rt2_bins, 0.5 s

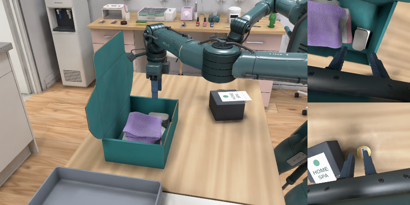R 345 -261 914, 26 9 -96, 14 -99 -5, 21. L 569 20 951, 1 1 -100, 1 -100 -1, 54. Base. Camera 368 877 1411, 21 -84 -50, -97 -22 -3

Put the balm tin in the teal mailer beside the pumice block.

0 124 123 111 121 127 132 107 126 163 141 127 113 118 129 128 128 128
